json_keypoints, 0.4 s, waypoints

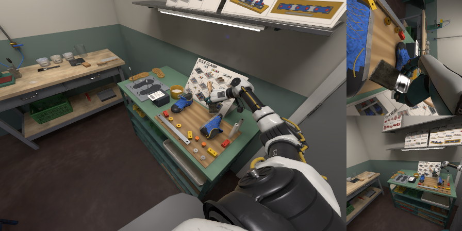R 503 -593 134, 54 -27 -80, 45 89 1, 45, tips 15 14 124, 24 73 125, 7 74 125, -10 43 56, -22 42 51. Base. Head -30 45. Camera 65 -48 670, 61 -35 -71, -50 -87 0
{"arm": {"points": [437.7, -561.2, 229.9, 487.9, -622.0, 133.8, 517.3, -564.1, 134.4], "thumb": [15.1, 13.7, 124.4], "index": [23.8, 73.2, 125.5], "middle": [6.8, 74.0, 125.0], "ring": [-10.1, 43.1, 55.8], "little": [-22.0, 42.0, 51.0]}, "base": [0.0, 0.0, 0.000], "head": [-0.524, 0.785]}

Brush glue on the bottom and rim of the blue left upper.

{"arm": {"points": [447.9, -543.0, 240.7, 501.6, -597.2, 144.7, 524.3, -552.3, 145.2], "thumb": [17.3, 45.6, 117.2], "index": [21.7, 58.2, 122.5], "middle": [5.8, 58.3, 119.3], "ring": [-10.4, 42.4, 56.0], "little": [-21.5, 41.6, 51.0]}, "base": [-0.2, -0.1, 0.000], "head": [-0.522, 0.784]}
